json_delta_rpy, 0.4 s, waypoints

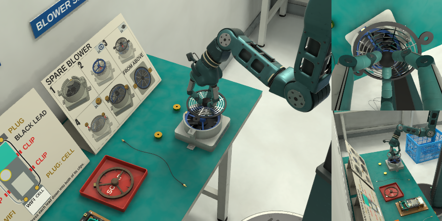R 384 87 125, 0 0 -100, -56 -83 0, 22, tips 0 -19 152, 17 10 151, -17 10 152. Camera -400 712 1076, 61 -36 -70, -57 -82 -7

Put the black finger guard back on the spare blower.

{"arm": {"position": {"x": -10.1, "y": 24.3, "z": -13.9}, "rotation": {"roll": 0.0, "pitch": 0.2, "yaw": -1.8}, "grip": 0.05, "thumb": {"thumb_x": 0.0, "thumb_y": 11.3, "thumb_z": -5.1}, "index": {"index_x": -14.0, "index_y": -8.0, "index_z": -7.0}, "middle": {"middle_x": 14.5, "middle_y": -8.5, "middle_z": -7.5}}}
